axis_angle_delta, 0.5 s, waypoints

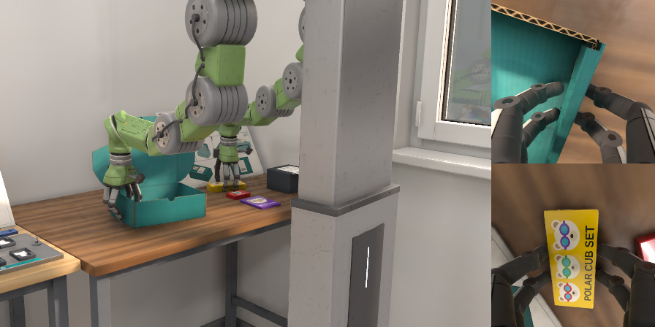R 612 -405 821, 11 -6 -99, -87 48 -12, 56, tips 18 -36 147, 18 36 147, -18 36 147, -18 -37 147. L 560 97 834, 7 -3 -100, -5 100 -4, 19, tips 18 17 143, 18 -18 143, -18 -23 144, -18 -1 143. Base. Camera -735 1075 1324, 63 -75 -21, -76 -65 2

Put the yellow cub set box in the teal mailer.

right position: 0.0 0.0 0.0; gripper: 3.6; thumb: 0.0 1.0 -0.2; index: 0.0 -1.4 -0.3; middle: 0.0 -1.4 -0.3; ring: 0.0 1.4 -0.3
left position: -0.1 0.0 0.0; rotation: 0.01 0.02 1.00 5.7; gripper: 2.0; thumb: 0.0 0.1 0.0; index: 0.0 0.0 0.0; middle: 0.0 0.6 -0.2; ring: 0.0 -0.9 -0.5
base: 0.0 0.0 0.0
